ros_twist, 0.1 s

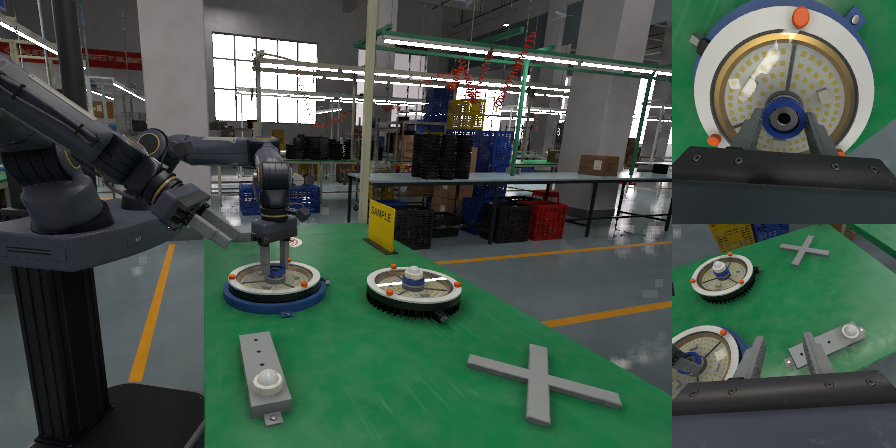R 518 -288 203, 80 12 -59, 14 -99 0, 45. L 526 -52 65, 0 0 -100, -46 -89 0, 50. Base. Camera 818 -913 385, -16 96 -22, 99 17 3

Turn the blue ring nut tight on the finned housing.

right_twist: {linear: {x: 0.000, y: 0.000, z: 0.000}, angular: {x: 0.00, y: 0.00, z: 0.00}}
right_gripper: {position: 0.045}
left_twist: {linear: {x: 0.000, y: 0.000, z: 0.000}, angular: {x: -0.01, y: 0.00, z: -2.03}}
left_gripper: {position: 0.044}
cmd_vel: {linear: {x: 0.000, y: 0.000}, angular: {z: 0.00}}
